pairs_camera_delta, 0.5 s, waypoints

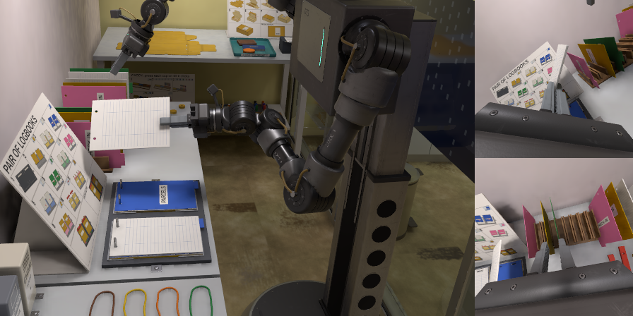R -357 -262 1537, -60 74 31, -12 -46 88, 20. L -194 -95 1402, -100 5 -1, 1 37 93, 2. Base. Camera 1616, 5 -89 -46

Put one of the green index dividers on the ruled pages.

R: position x=-8 y=+74 z=+45 rotation rx=-0.1 ry=-0.2 rz=+0.1 | L: position x=+37 y=+63 z=-4 rotation rx=-21.9 ry=-1.6 rz=-2.6 grip=-2 | base forward=+0 left=+0 turn_left=+0.0
